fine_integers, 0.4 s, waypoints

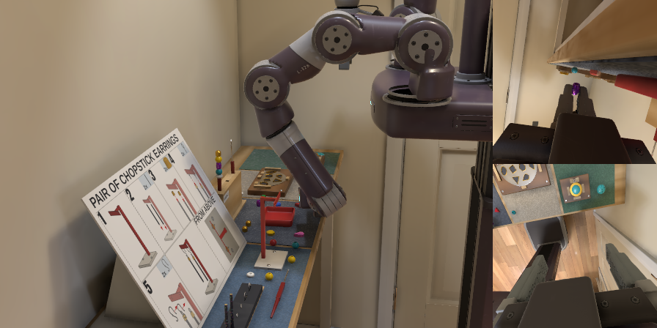R 238 -337 1128, 0 -1 -100, 0 -100 1, 94. L 280 4 848, 23 -91 -34, 97 25 -2, 11. Base. Camera 117 1372 1389, 23 -92 -31, -97 -23 -2
23841,-33689,112776,31365,3,-58,9400,28011,446,84812,12303,16078,-8826,1087,0,0,0

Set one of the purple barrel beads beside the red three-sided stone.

23830,-33721,112768,31415,2,-19,9400,28011,446,84012,12340,16109,-8751,0,100,-17,0
